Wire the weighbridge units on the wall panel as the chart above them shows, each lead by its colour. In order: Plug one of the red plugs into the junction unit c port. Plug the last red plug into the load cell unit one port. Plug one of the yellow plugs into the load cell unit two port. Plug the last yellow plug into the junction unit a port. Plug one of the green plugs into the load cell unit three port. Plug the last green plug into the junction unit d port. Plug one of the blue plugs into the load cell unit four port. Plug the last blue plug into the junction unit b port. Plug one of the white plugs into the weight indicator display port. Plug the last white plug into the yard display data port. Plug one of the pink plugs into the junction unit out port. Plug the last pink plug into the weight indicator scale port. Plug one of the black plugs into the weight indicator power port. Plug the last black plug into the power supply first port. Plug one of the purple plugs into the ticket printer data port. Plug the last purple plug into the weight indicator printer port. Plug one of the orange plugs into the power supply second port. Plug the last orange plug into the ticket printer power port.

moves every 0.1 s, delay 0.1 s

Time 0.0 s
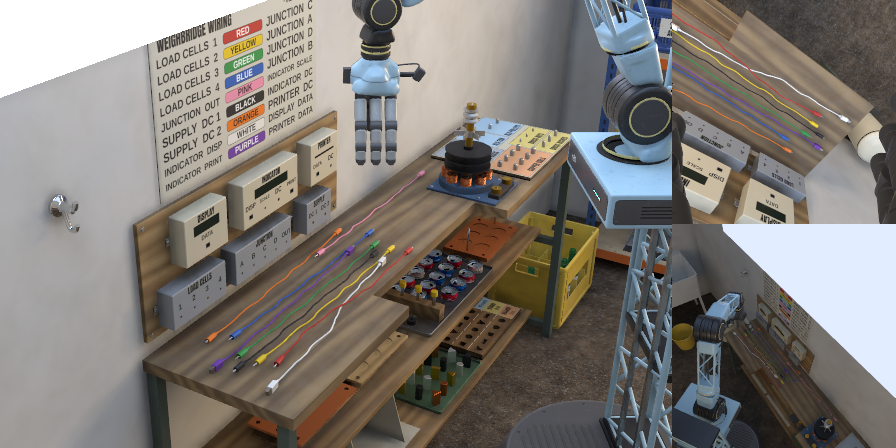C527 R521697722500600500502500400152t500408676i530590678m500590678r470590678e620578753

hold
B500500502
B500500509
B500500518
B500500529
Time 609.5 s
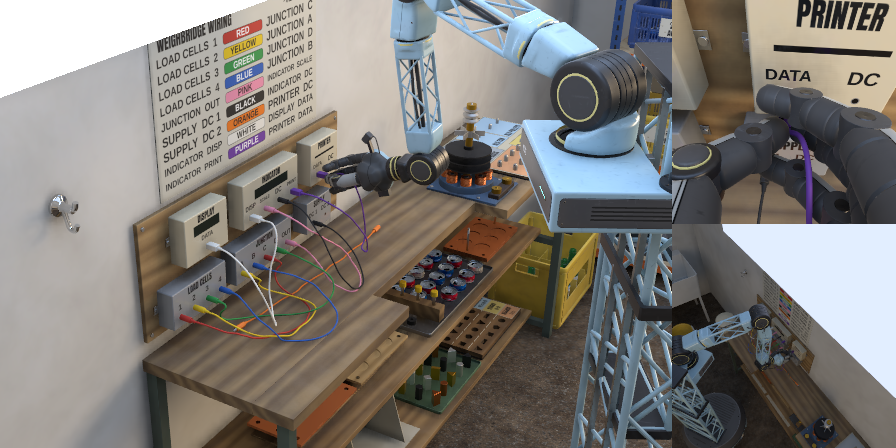C527 R500761816419534548551500586000t500492674i530489670m500514679r470489670e545623776

hold
hold
hold
R500500500
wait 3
Rt500526484i500501500m500474490r500501500
Rt500513491i500512504m500485494r500512504
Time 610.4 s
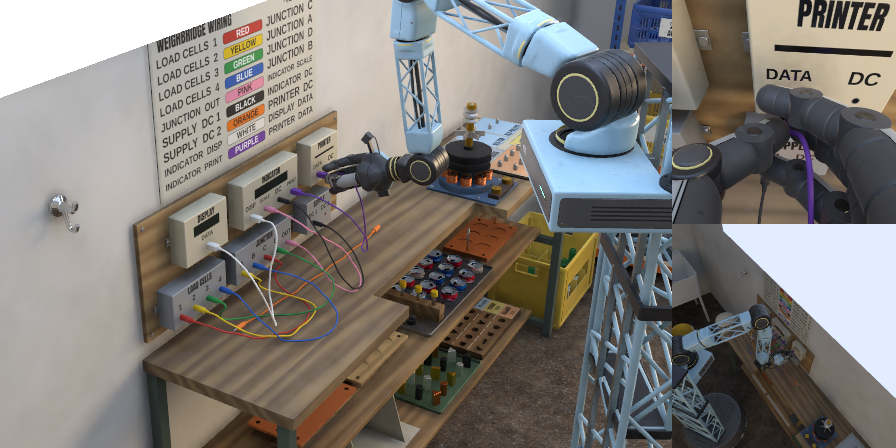C527 R500761815419534548551500586000t500493674i530489670m500515679r470489670e545623776

Rt500489499i500527507m500505498r500527507
Rt500475502i500533507m500512499r500533507
Rt500471502i500533504m500516499r500533504
Rt500478502i500522502m500517500r500522502
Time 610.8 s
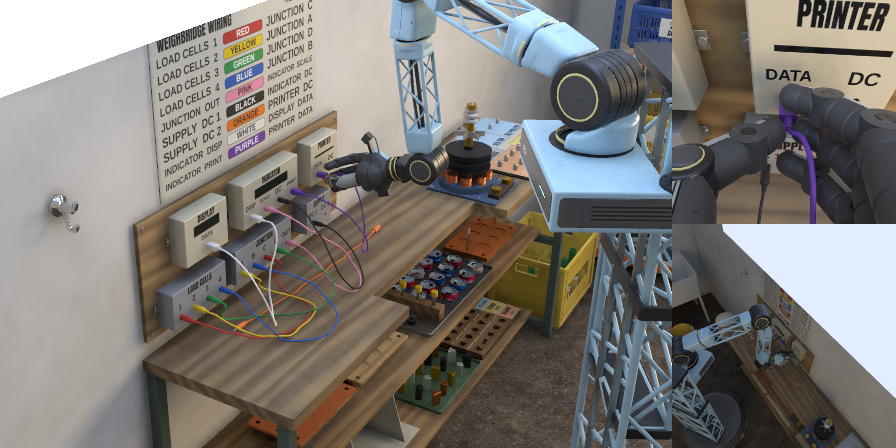C527 R500761816419534548551500586009t500485673i530511676m500518678r470511676e545623776

Rt500489501m500509500
Rt500497500
hold
hold
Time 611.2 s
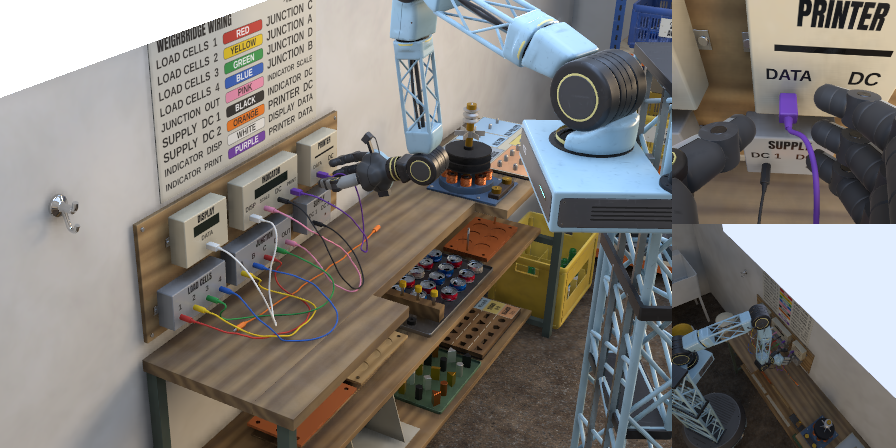C527 R500761815419534548551500586045t500465676i530532678m500533678r470532678e545623776

hold
R502493507501501500500
R505487513
R508482513
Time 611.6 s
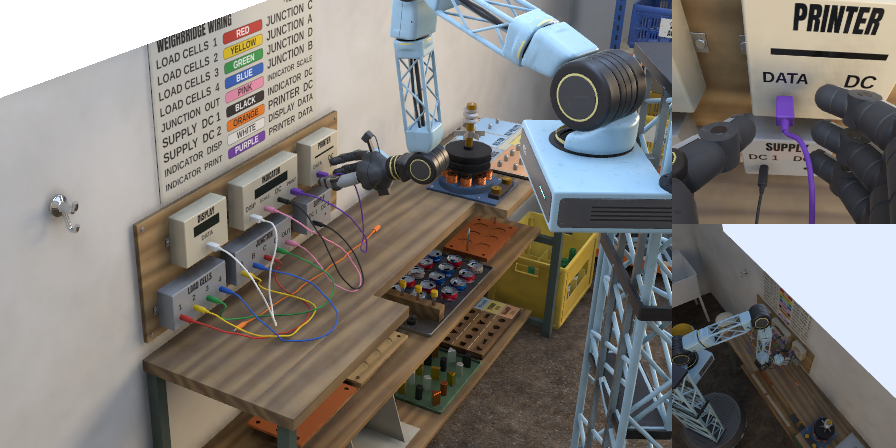C527 R501760817420534549552500585044t500465676i530532678m500533678r470532678e545622776

R510480507
R513476503
R516473501
R518471501
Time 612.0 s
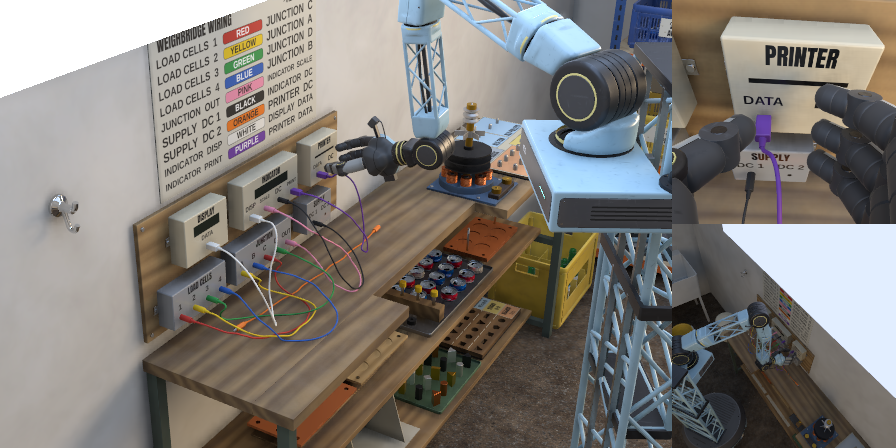C527 R505751820420534549552499585044t500465676i530532678m500533678r470532678e549615776

R517472501
R515474500e510476494
R513478500
R508487500
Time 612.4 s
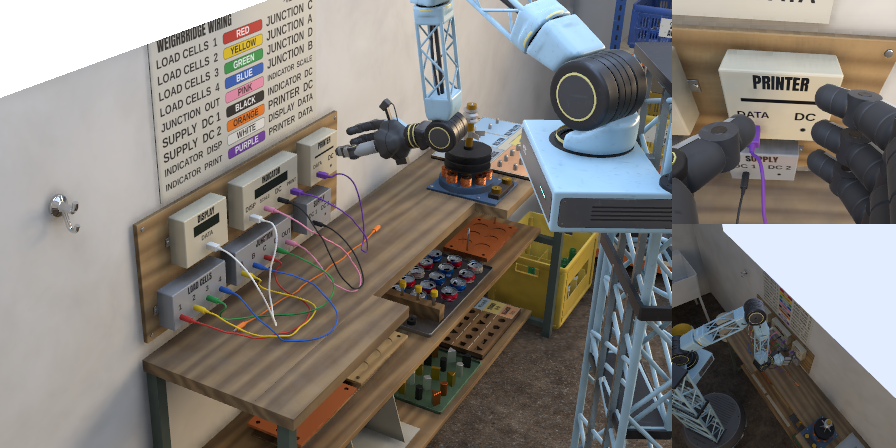C527 R512740820420534549552500585044t500465676i530532678m500533678r470532678e555604774

hold
hold
hold
hold
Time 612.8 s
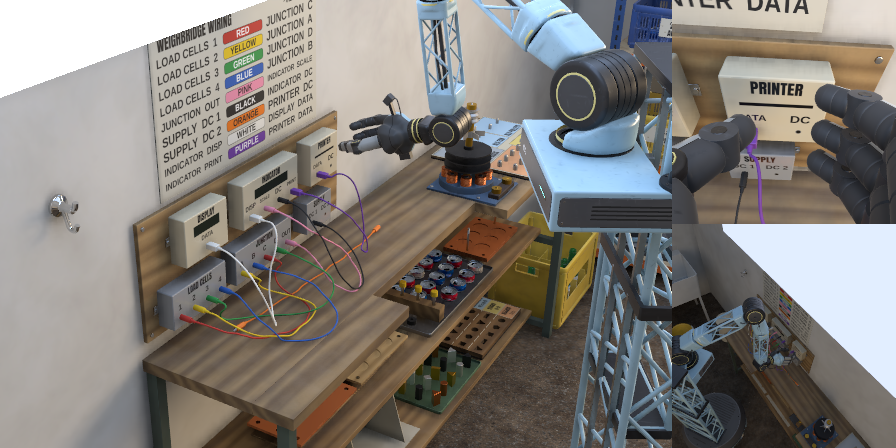C527 R513738820420534549552500585044t500465676i530532678m500533678r470532678e556601774

Rt500497501i500505501m500503501r500505501
Rt500483505i500520503m500517504r500520503
Rt500462506i500553501m500537505r500553501
Rt500450500i500581482m500548500r500581482
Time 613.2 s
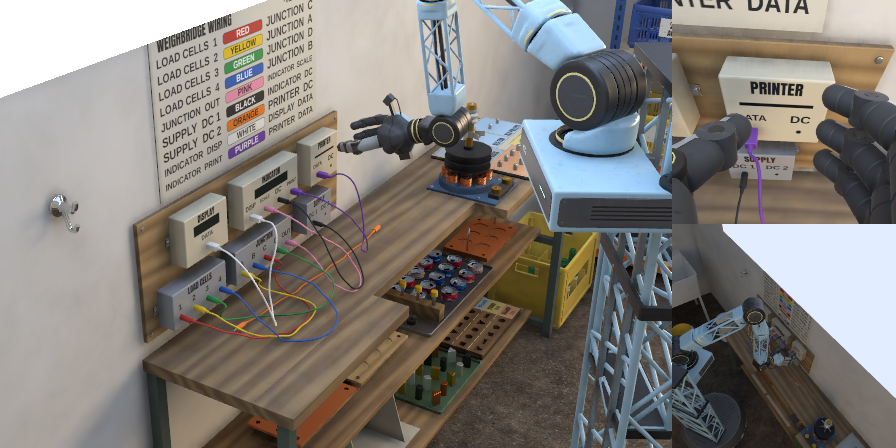C527 R513738820420534549552500585061t500457678i530544681m500542681r470544681e556601774

Rt500460497i500569477m500542496r500569477
Ri500535483r500535483
Rt500486496i500516489r500516489
Ri500508493r500508493
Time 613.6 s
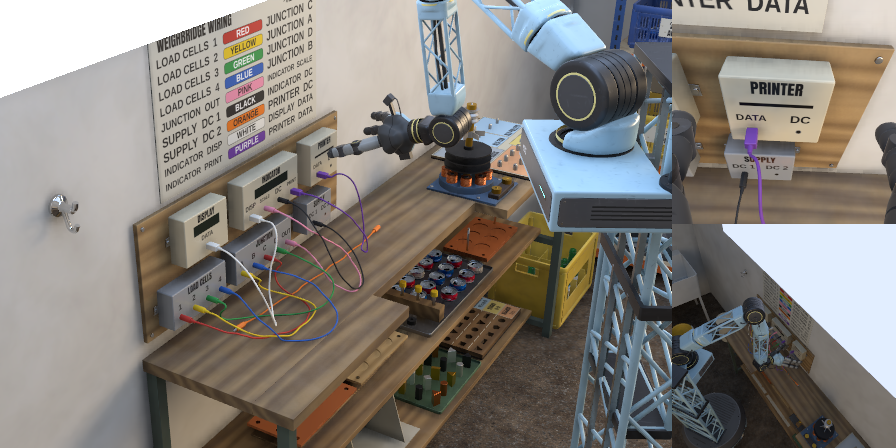C527 R513738820420534549552500585152t500414678i530617663m500589679r470617663e556601774

hold
R503500501499501499500t500501499m500497500
R507502504498504498500t500506502i500499501m500489503r500499501
R511503507497506497500t500500499i500501500m500500499r500501500
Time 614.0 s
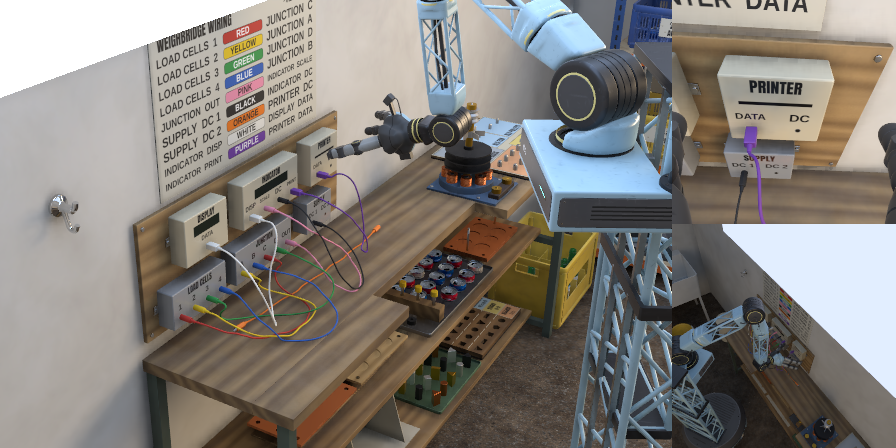C527 R514738821421535550553500585152t500410677i530624657m500588679r470624657e556601774

R513504507497507497500t500501499m500499499
R513503508497507496500t500502499m500500498
R513504508497508496500t500504499m500497499
R513504508497508496500t500506500m500496500
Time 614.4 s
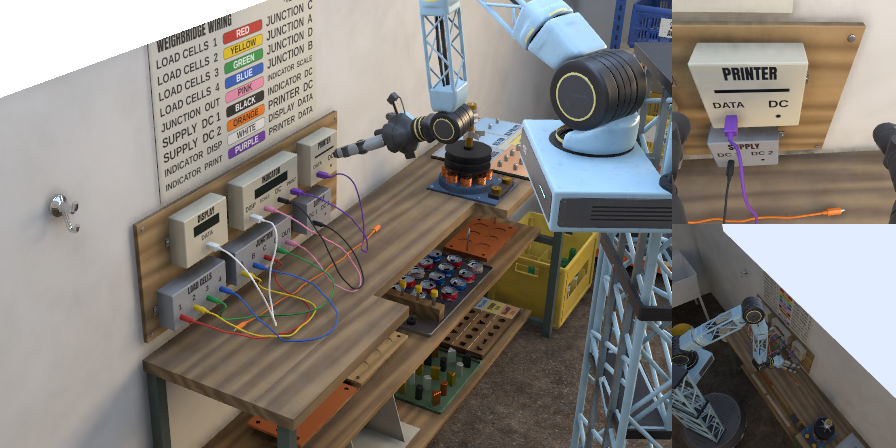C527 R519740824427541555561501579148t500413676i530625657m500584678r470624658e557598773

R513505507496508496500m500496500
R513504508496507496500t500506500m500493500
R513503508497507496500t500508500m500496500
R514503508497507495500t500509500m500495500
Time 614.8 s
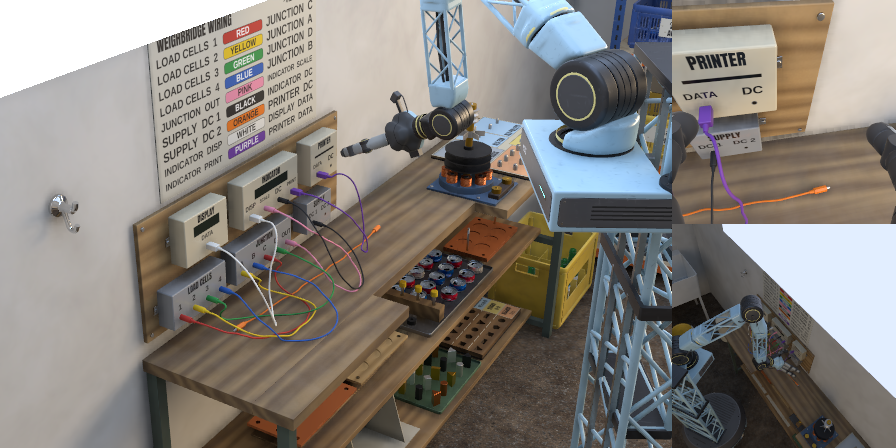C527 R525742827436547560569501573135t500419676i530625657m500578678r470623658e558596772

R513504507497508495500t500508500m500496500
R513504508497508496500t500507500m500493500
R513504508496508496500t500506500m500491500
R514504509496508496500t500506500m500489500
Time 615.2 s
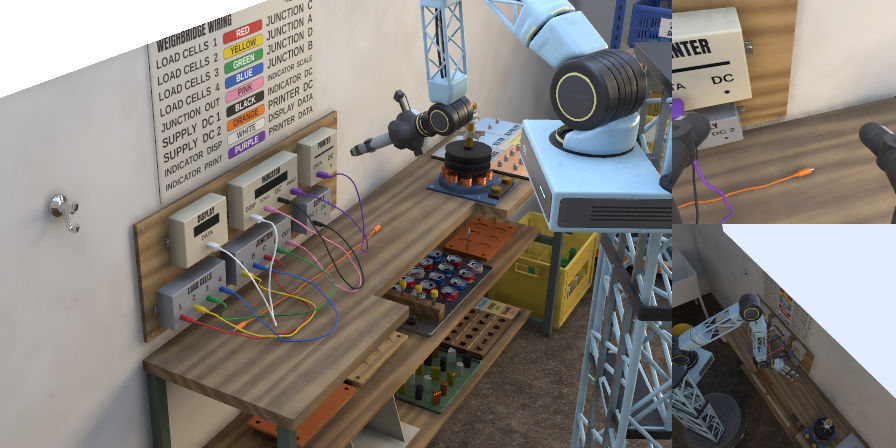C527 R530744831445553564576500565120t500429677i530625657m500572678r470623658e558594770

R513504508497507496500t500506499m500496499e496496493
R512506508497508496500t500506500m500496500
R511507508496508496500t500506500m500495500
R510508508496509496500t500507500m500492500
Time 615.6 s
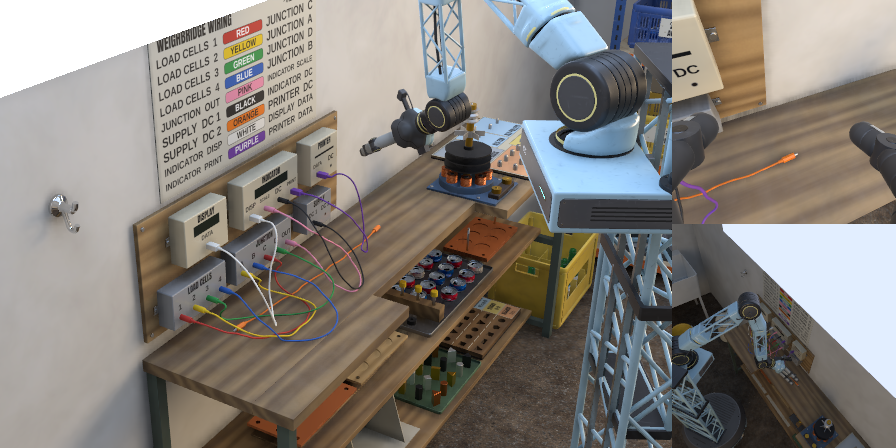C527 R536746834455559567583499556106t500435676i530625657m500564678r470623658e557592768

R510510508496509496500t500507500m500495500
R507512506496509496500t500507499m500494500
R506514506496510496500t500507500m500495500
R504515506497510497500t500506500m500492500
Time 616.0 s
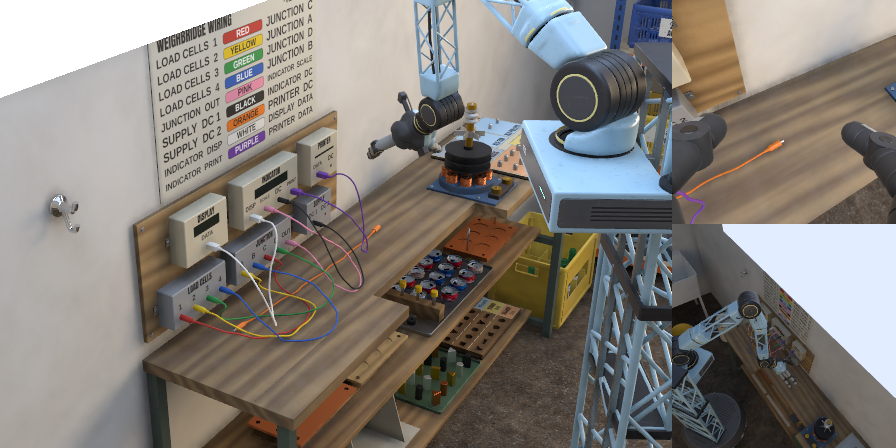C527 R539751837466565568589498546091t500442676i530625657m500557678r470623658e556593767

R501516505497509498500t500507500m500495500
R500517504497508498500t500507499m500493500
R499517504497508498500t500504500
R499517503497508498500t500504497m500493495
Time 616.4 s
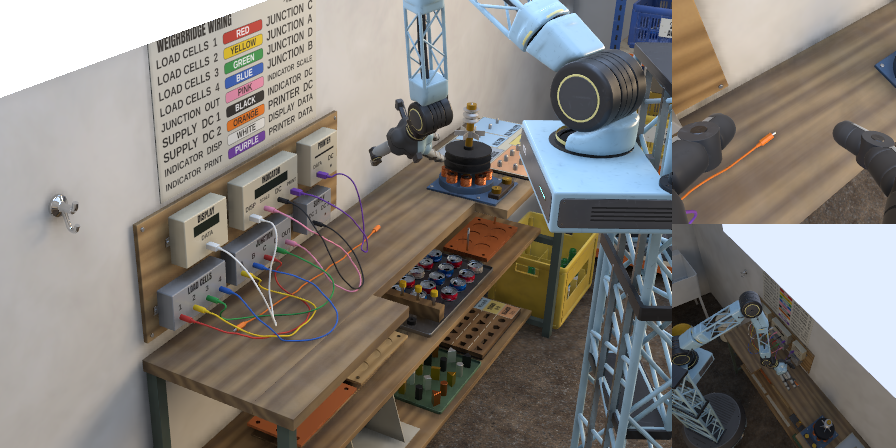C527 R540757839476569569594497535077t500449676i530625657m500550678r470623658e551597766

R498517503497508498500t500505495m500495496
R499517503497508498500t500506492m500494492
R498516503497508498500t500505493m500495493
R498517503497509499500t500505492m500496492
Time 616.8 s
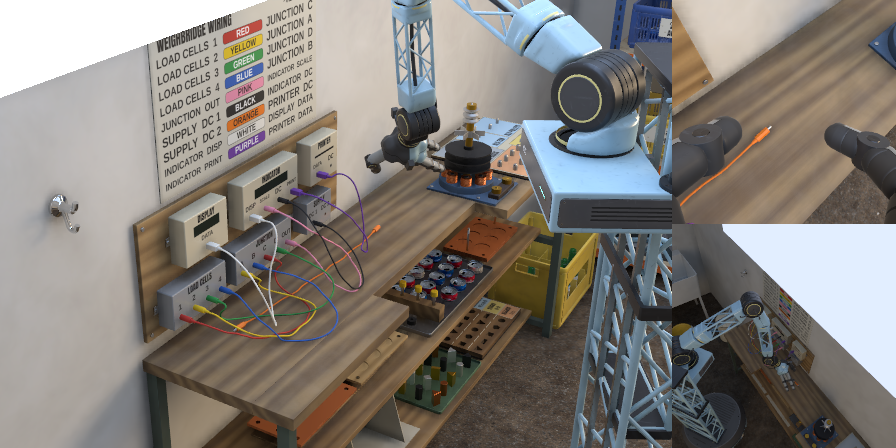C527 R540764841486572568597496524063t500456670i530625657m500541672r470623658e545603765

R498517503497509499500t500504493m500496492
R498518503497508498500t500506491m500496493e481517491
R498517503497508498500t500507493m500495495e480518490
R498517503497508498500t500508496m500495497e481518490
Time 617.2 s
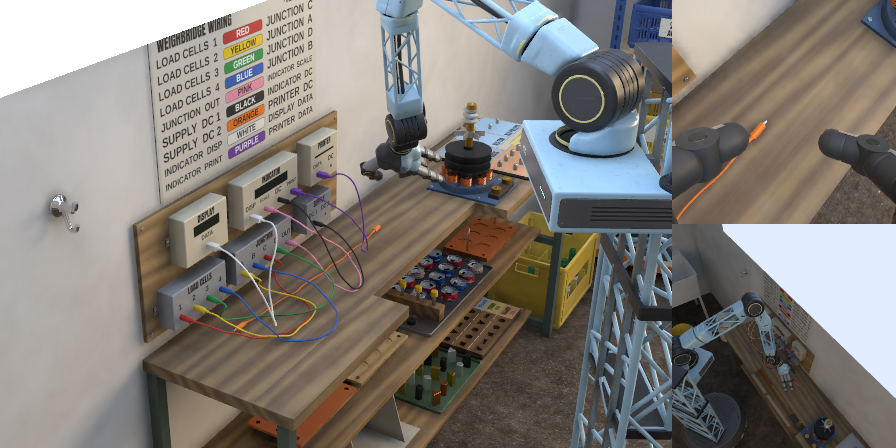C527 R539772842495575566599496513050t500463661i530625657m500536662r470623658e539609763

R498517504497508499500m500496499e482519490
R499518504497508499500t500505500m500496499
R499517504497508498500t500504501m500495500
R498517503497508498500t500506501m500495500
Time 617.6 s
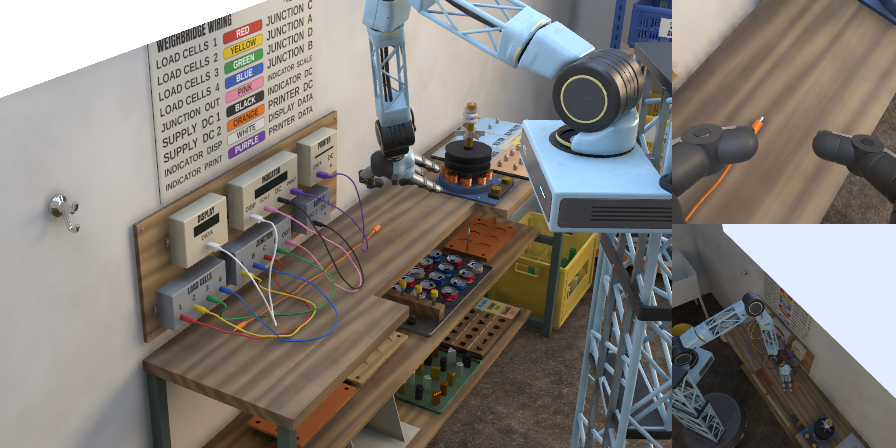C527 R539779844503578562600495502038t500470657i530625657m500531660r470623658e532617759

R498517503497508498500m500495500
R499517503497508499500t500503500m500495500
R499515503497507499500t500502500m500495500
R498511503498505499500t500502500m500495500
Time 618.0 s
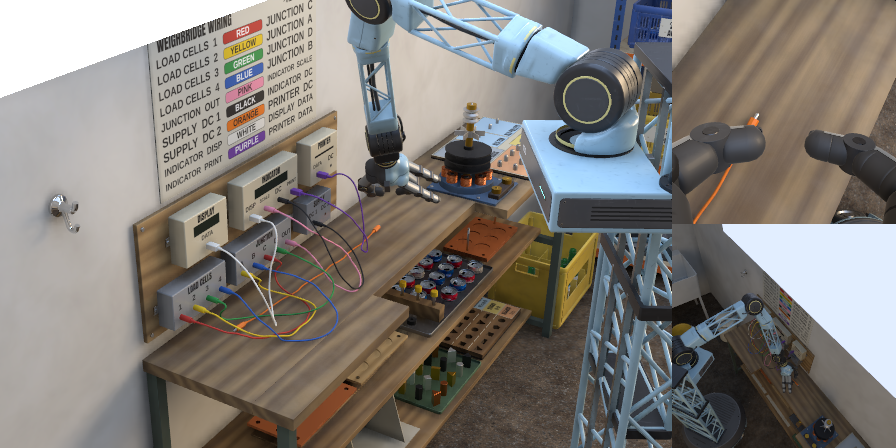C527 R538786845511581558599493491027t500474658i530625657m500525660r470623658e524627753

R499505501499503499500t500503500m500496500
R500501500t500503500m500497500
Rt500503498i500498502m500494497r500500499
Rt500507496i500494505m500487494r500496503
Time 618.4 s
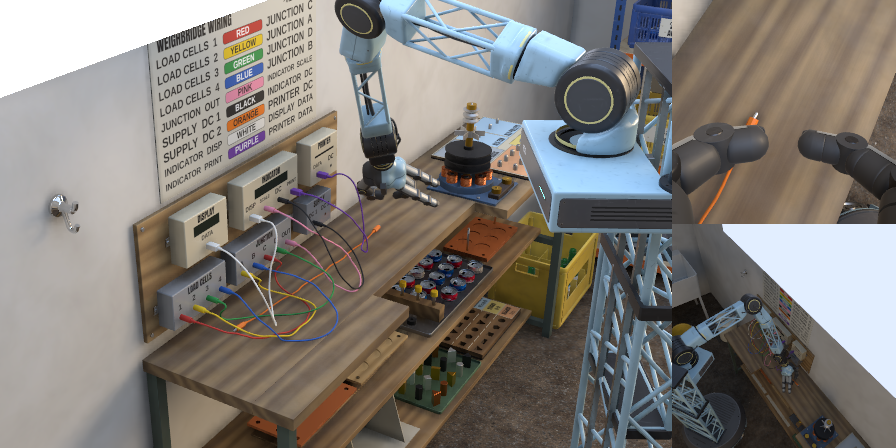C527 R538788845514582556599491487020t500477658i530625657m500520660r470623658e519633748

Rt500501500i500500499m500500501r500502498
Ri500502498m500504502r500503497e502499503
Rr500503497e505496507
Rr500503497e508493510
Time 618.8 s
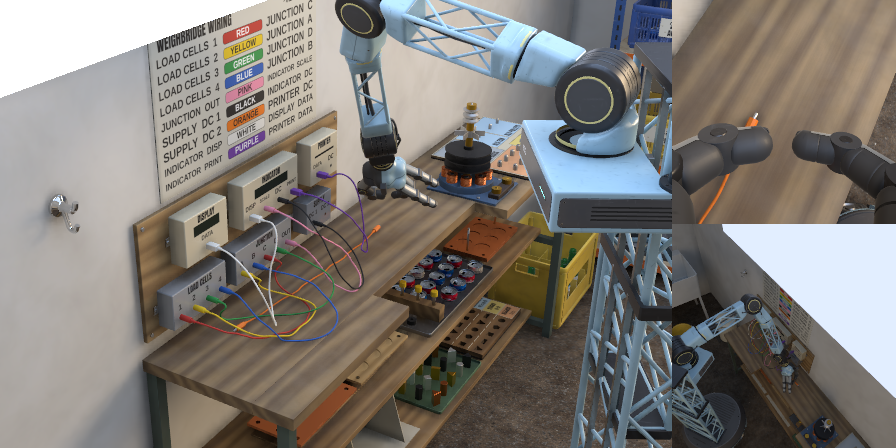C527 R538788845514582556599491487015t500479658i530624657m500517659r470619662e519633748

Rr500503497e510491512
Re512492515
Re515490518
R501501500e517490520
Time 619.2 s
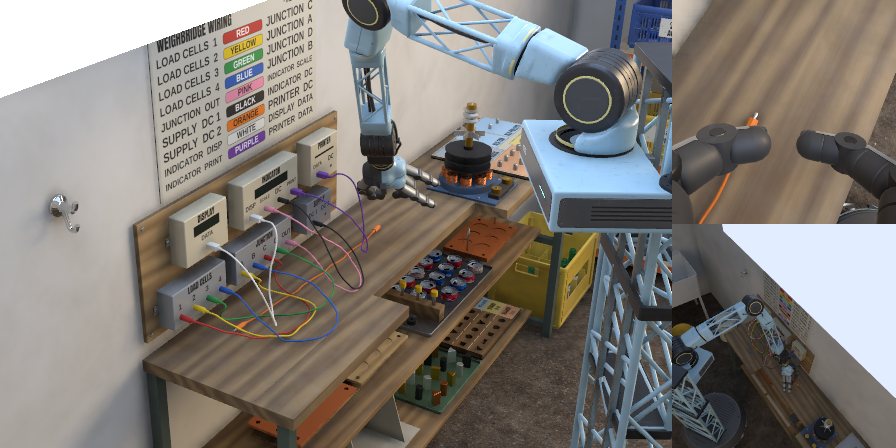C527 R538788845514582556599491488018t500478658i530625656m500519660r470616664e523630753

Re519491522
Re522489524
Re525489526
Re523491523
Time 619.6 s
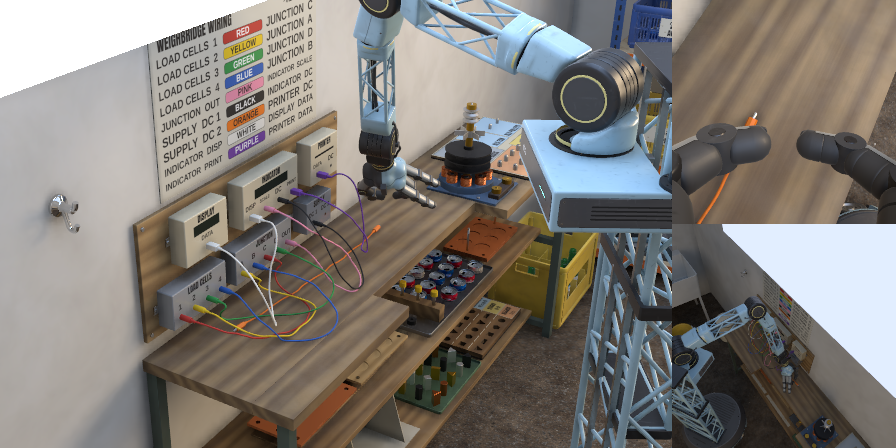C527 R538788845514581556599491487018t500478658i530625656m500519660r470616665e530626761

hold
R499500499
hold
hold
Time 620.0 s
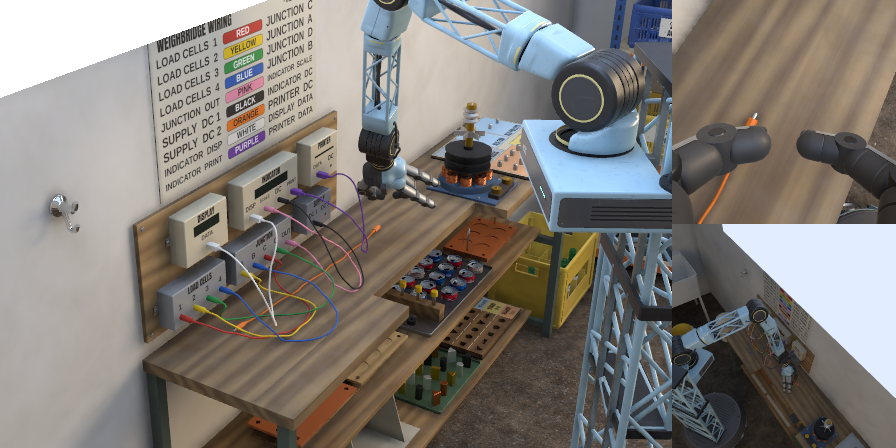C527 R538788845514581556599491488018t500478658i530625656m500519660r470616665e535624767

hold
R498509497499502500500
R496518494498505500500
R492528494498507500500
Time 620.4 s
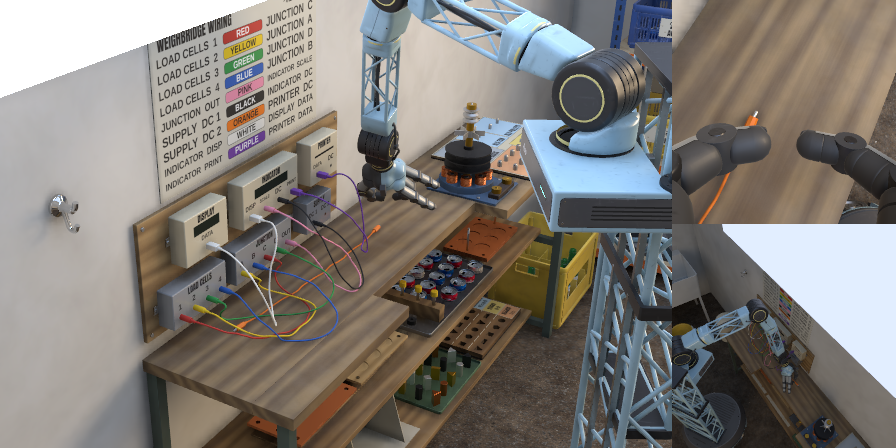C527 R537791844515582555599491486018t500478658i530625656m500519660r470616665e535625766

R491532497498507500500
R490532500498505500500
R490527504
R491521507
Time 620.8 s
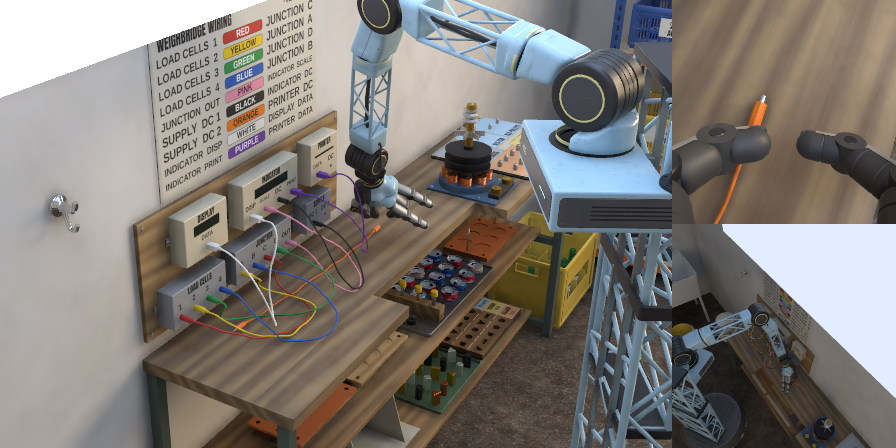C527 R534803844520584551597491478018t500478658i530625656m500519660r470616665e531637766

R492517507500500501500
R495510505
hold
Rr500506495
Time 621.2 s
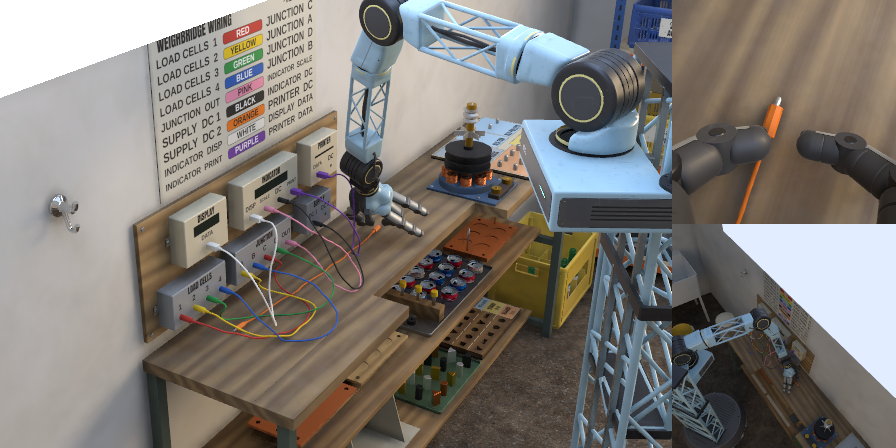C527 R531809846520584551597491477018t500478658i530625656m500519660r470616665e532644769

hold
hold
Rr500505496
Rr500505496
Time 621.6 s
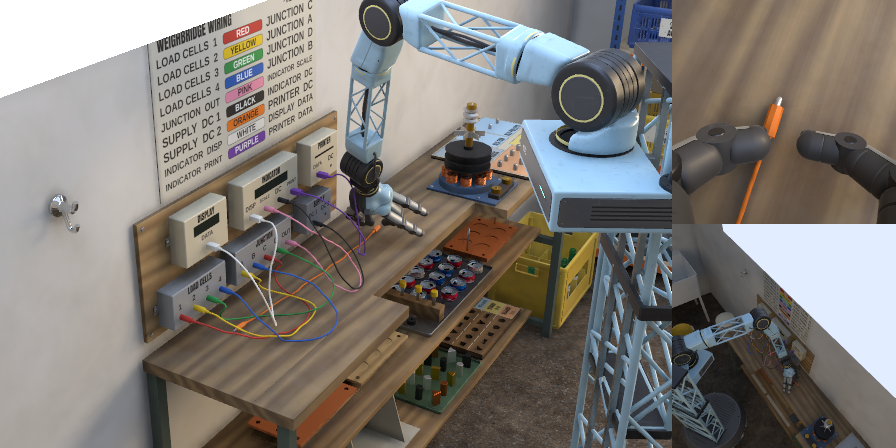C527 R531809846519584551597491478018t500478658i530625656m500519660r470618663e532644769

Rr500505496
Rr500504496
hold
hold
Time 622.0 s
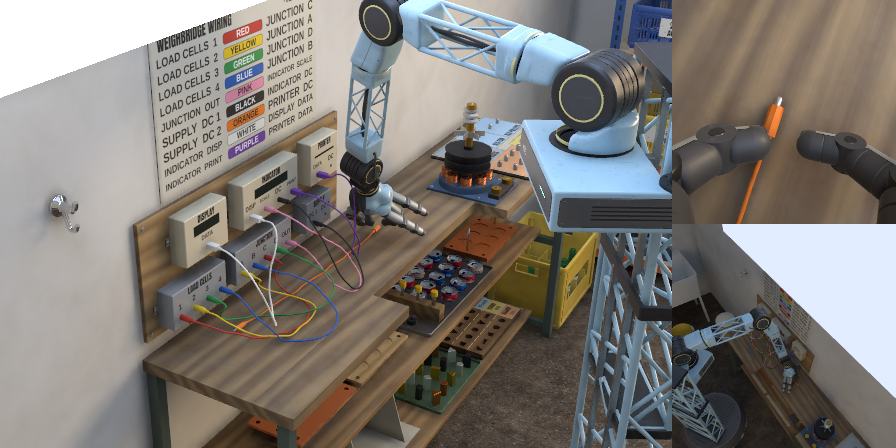C527 R531809846519584551597491478018t500478658i530625656m500519660r470623659e532644769

R498502501
R495507503
R494511504
R495512503
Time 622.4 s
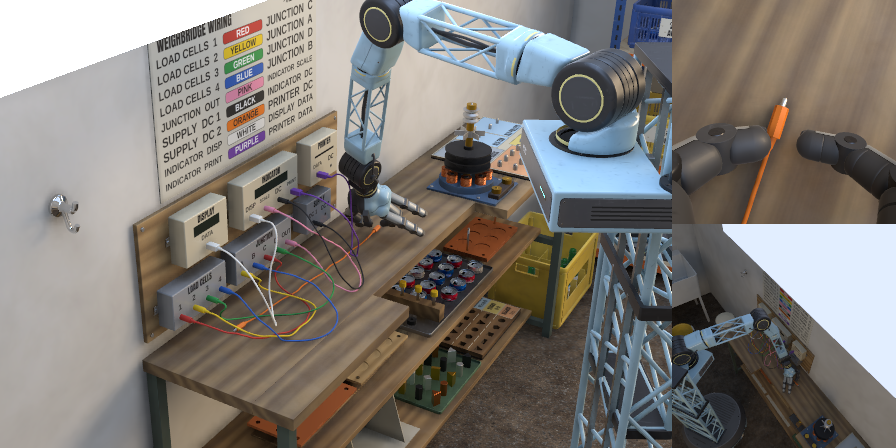C527 R530810847519584551597491478018t500478658i530625656m500519660r470624657e533646770

R497510502
R499509500
R500506500
R500503500
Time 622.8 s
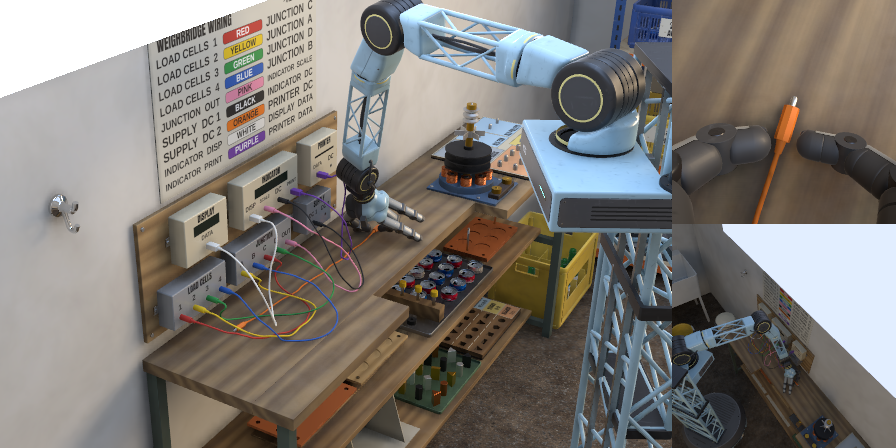C527 R529815847519584551597491478018t500478658i530625656m500519660r470624657e533650771

hold
hold
R501501500500500499500t500502500m500498500
Rt500505500m500496500
Rm500496500
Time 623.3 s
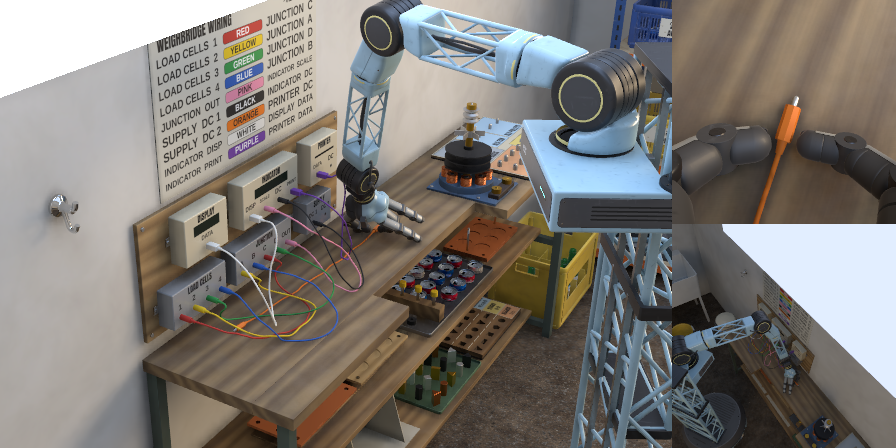C527 R528815847519584551597491478017t500479658i530625656m500519660r470624657e533651771

Rm500496500
Rt500503500m500495500
Rt500503500
Rt500503500m500495500
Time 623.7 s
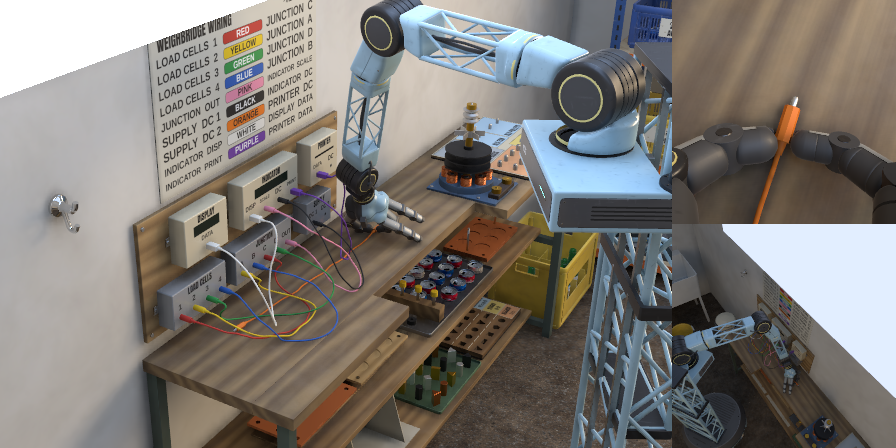C527 R529815848520584551597491478008t500483657i530625656m500514660r470624657e533651771

Rt500501499i500498502m500496498r500499501
Rt500505496i500493506m500489493r500494505
Rt500509494m500483489r500493506
Rt500508495i500493506m500486491r500492506
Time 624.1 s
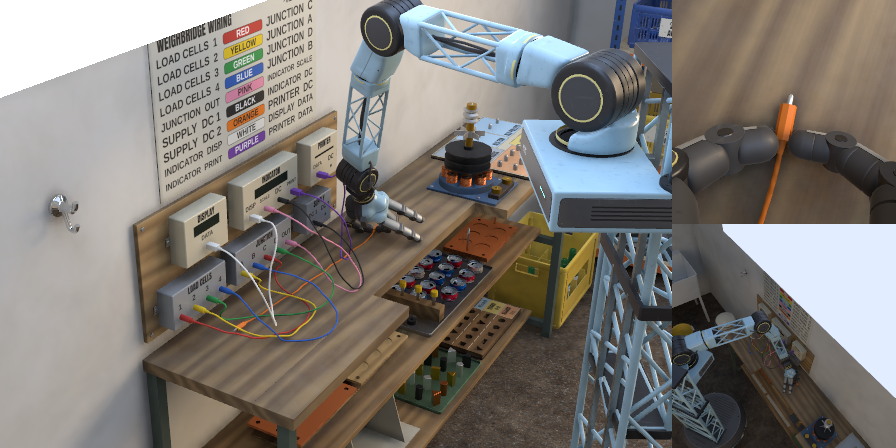C527 R529815847520584551597491478006t500484658i530623658m500513660r470623658e533651771

Rt500510494i500492506m500484490r500492506
Ri500492506r500492506
R499501500t500512494i500492506m500482490r500492506
Ri500492505
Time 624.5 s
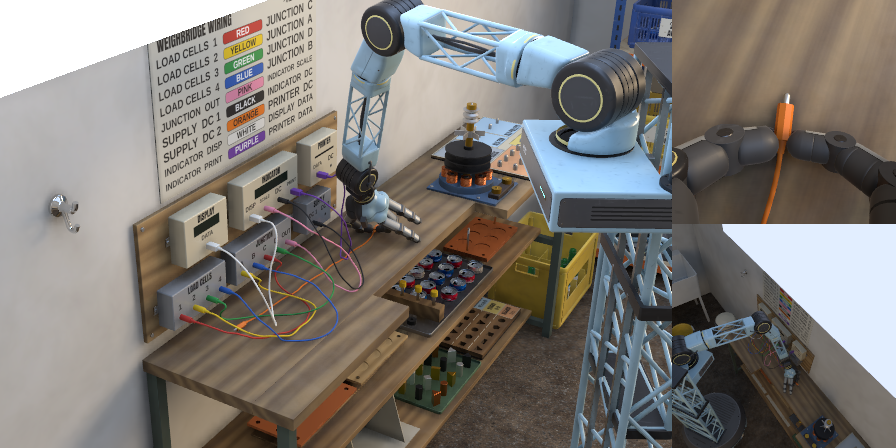C527 R529815847520584551597490478006t500484658i530614666m500512659r470619662e534651772

Rt500512493i500492505r500492506
Rt500513492m500480487
R499500501t500514491i500494503m500478486r500492506
Ri500495503
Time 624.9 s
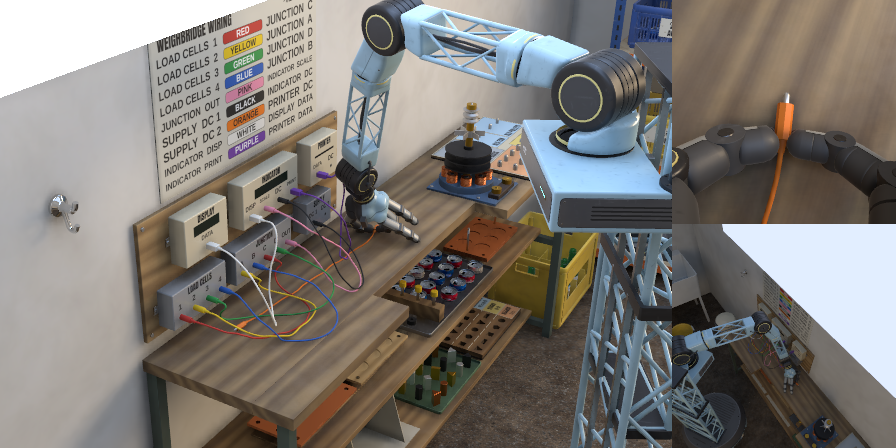C527 R529815847521584551597490478005t500484658i530605672m500512660r470617663e534651772

R499499501i500495502
R499497500i500496502r500492505
R499495500
R500488500i500496502r500492505
